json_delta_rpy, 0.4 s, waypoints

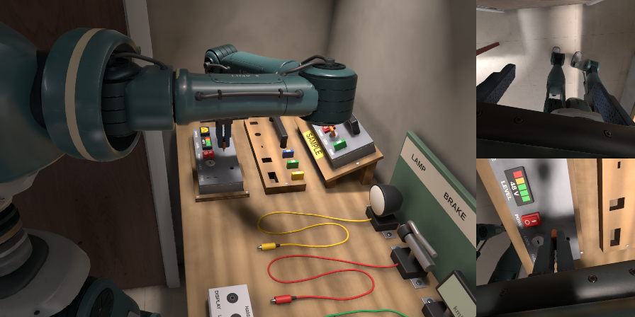R 361 -330 100, 1 -1 -100, 31 -95 1, 6. L 293 196 299, 0 0 -100, 0 -100 0, 110. Base. Camera -404 -463 650, 78 10 -61, 14 -99 2

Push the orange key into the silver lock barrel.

{"right": {"position": {"x": -31.0, "y": 27.0, "z": -7.8}, "rotation": {"roll": 0.1, "pitch": 0.1, "yaw": -0.4}, "grip": 0.00}, "left": {"position": {"x": -0.1, "y": 0.0, "z": 0.0}}, "base": {"forward": 0.1, "left": 0.0, "turn_left": 0.0}}
